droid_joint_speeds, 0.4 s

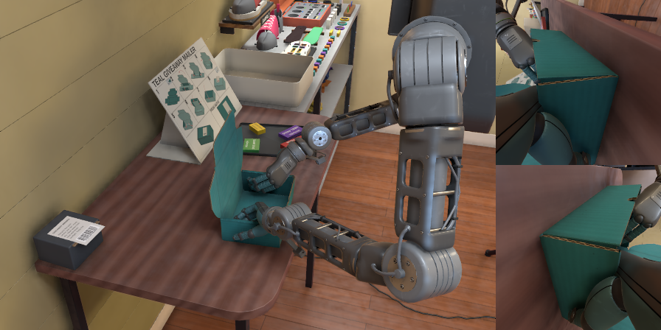R joints -13 24 -29 102 30 -23 -95, 447 -114 870, 83 -9 -55, -1 99 -17, 4, tips 16 39 123, 20 59 124, 4 58 125, -13 56 121. L joints -12 29 -36 103 11 -17 -63, 424 104 866, 79 10 -60, -9 99 6, 9, tips 14 -29 124, 21 -54 124, 4 -51 125, -12 -51 121. Torso joints 612. Base. Camera 71 1099 1741, 26 -80 -54, -95 -30 -2

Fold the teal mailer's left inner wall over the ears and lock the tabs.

[0.00, 0.01, 0.01, 0.02, 0.00, -0.02, 0.01, 1.00, 0.000, -0.010, 0.005, 0.001, 0.006, 0.002, 0.002, 0.003, 0.000, 0.000, 0.000, 0.000, 0.07, 0.06, 0.01, 0.25, 0.16, -0.50, 0.03, 0.71, -0.002, 0.030, 0.000, 0.000, -0.037, 0.000, 0.000, -0.042, 0.002, 0.000, -0.039, 0.002, 0.001, 0.000, 0.000, 0.000]
